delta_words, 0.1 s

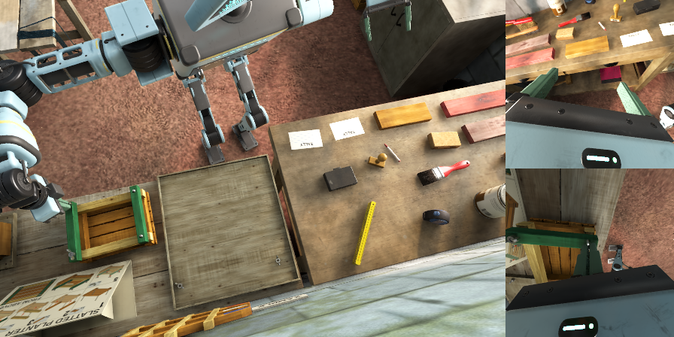R -500 830 174, 0 100 3, -58 -3 81, 2. L 484 781 765, 26 58 -78, -92 39 -2, 110. Base. Camera 964, 3 94 33, 100 -3 0

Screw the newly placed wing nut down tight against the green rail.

R left 1 tipnear 1 cw 28 tipleft 2 close 2 L right 0 B500500500
